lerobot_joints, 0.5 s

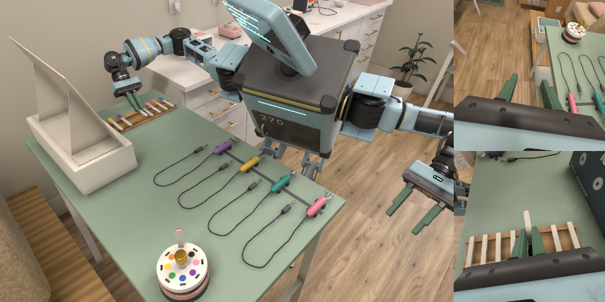R joints 105 115 -79 94 -38 89 -103, 290 -564 60, 21 67 -71, 97 -22 8, 11. L joints 122 97 -66 124 -80 59 4, 475 401 172, 69 -32 -65, -43 -90 0, 47. Torso joints 308. Base. Camera 1007 271 685, -67 -39 -63, -50 86 0
{"right_j1.pos": 105.2, "right_j2.pos": 115.3, "right_j3.pos": -78.5, "right_j4.pos": 93.7, "right_j5.pos": -37.9, "right_j6.pos": 89.0, "right_j7.pos": -103.2, "right_grip.pos": 10, "left_j1.pos": 122.4, "left_j2.pos": 97.1, "left_j3.pos": -66.2, "left_j4.pos": 124.5, "left_j5.pos": -80.4, "left_j6.pos": 59.3, "left_j7.pos": 4.5, "left_grip.pos": 43, "t1.pos": 307.6, "forward.pos": 0.0, "left.pos": 0.0, "turn_left.pos": 0.0}

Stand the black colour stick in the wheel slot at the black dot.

{"right_j1.pos": 110.2, "right_j2.pos": 111.5, "right_j3.pos": -70.6, "right_j4.pos": 118.2, "right_j5.pos": -50.1, "right_j6.pos": 69.5, "right_j7.pos": -94.9, "right_grip.pos": 0, "left_j1.pos": 122.3, "left_j2.pos": 97.1, "left_j3.pos": -66.3, "left_j4.pos": 124.4, "left_j5.pos": -80.4, "left_j6.pos": 59.3, "left_j7.pos": 4.5, "left_grip.pos": 43, "t1.pos": 307.9, "forward.pos": 0.0, "left.pos": 0.1, "turn_left.pos": 0.0}
